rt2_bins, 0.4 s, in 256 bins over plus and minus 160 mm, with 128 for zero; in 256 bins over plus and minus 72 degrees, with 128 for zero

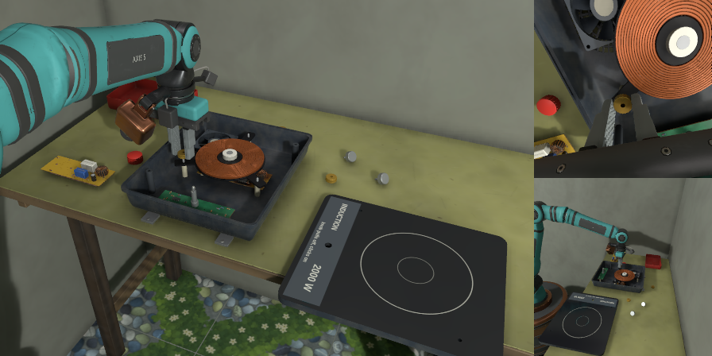R 671 366 64, 0 0 -100, 30 -95 0, 23. Base. Camera 175 -365 639, 57 56 -59, 71 -70 1

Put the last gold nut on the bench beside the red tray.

0 144 161 147 128 128 83 255 128 128 128
